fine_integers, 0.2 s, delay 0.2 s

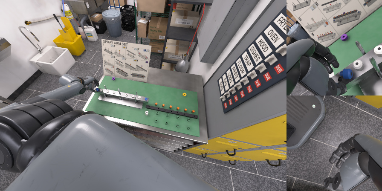R 15 -336 702, -78 0 -62, 62 1 -78, 32, tips 17 23 124, 26 71 125, 6 71 124, -15 71 121. L 339 599 978, 5 -1 -100, -96 -29 -4, 34, tips 19 -19 124, 26 -71 124, 6 -68 124, -13 -41 67. Base. Head 31 57. Camera 112 38 1618, 46 27 -84, 51 -86 0
1451,-33644,70234,-16797,-16918,8100,3158,1698,2272,12390,2570,7090,12470,560,7068,12420,-1474,7108,12121,33871,59923,97782,-25128,18579,-712,3390,1916,-1921,12386,2571,-7076,12410,560,-6844,12448,-1313,-4054,6678,0,0,0,5330,10006

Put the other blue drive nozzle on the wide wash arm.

1339,-33758,70169,-16788,-16920,8079,3106,1705,2274,12393,2568,7072,12392,560,6996,12469,-1500,7100,12125,33787,59738,98683,-25043,18558,-664,2867,1725,-2379,12357,2542,-6886,12440,560,-6955,12449,-1316,-4062,6679,0,0,0,5324,10005
